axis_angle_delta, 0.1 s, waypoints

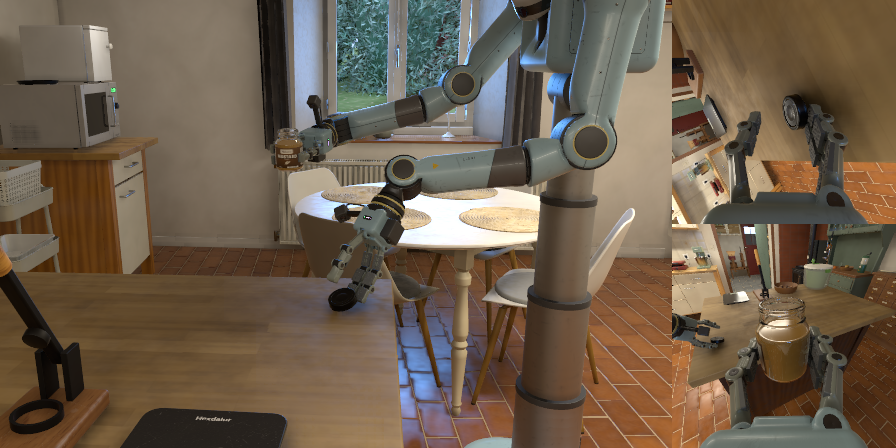R 626 70 214, 40 90 -16, 92 -40 3, 57. L 474 404 38, 43 51 -74, -48 -57 -67, 58. Camera 397 1395 412, 9 -96 -25, -100 -9 0

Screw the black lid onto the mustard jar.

right position: 0.0 0.0 0.0; rotation: 0.99 0.01 -0.15 0.8; gripper: 4.4
left position: -0.6 -0.6 -0.2; rotation: -0.77 0.63 0.01 2.5
